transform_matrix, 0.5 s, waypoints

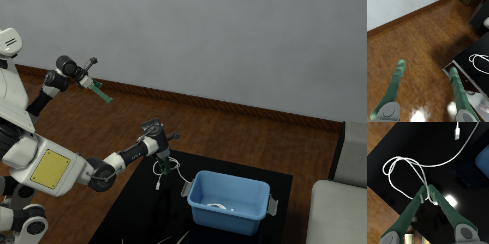R 765 -102 67, 25 1 -97, 18 -98 4, 3. L 652 349 248, 65 7 -76, 2 -100 -7, 124. Camera 144 -1433 1317, 39 73 -56, 89 -46 2
right matrix: 0.951 0.183 0.248 0.765 0.187 -0.982 0.009 -0.102 0.245 0.038 -0.969 0.067; gripper: 0.003
left matrix: 0.761 0.024 0.649 0.652 -0.029 -0.997 0.071 0.349 0.649 -0.073 -0.758 0.248; gripper: 0.124

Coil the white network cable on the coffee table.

right matrix: 0.914 0.024 0.406 0.756 0.052 -0.997 -0.058 -0.100 0.403 0.074 -0.912 0.137; gripper: 0.000
left matrix: 0.761 0.024 0.648 0.651 -0.029 -0.997 0.071 0.349 0.648 -0.073 -0.758 0.248
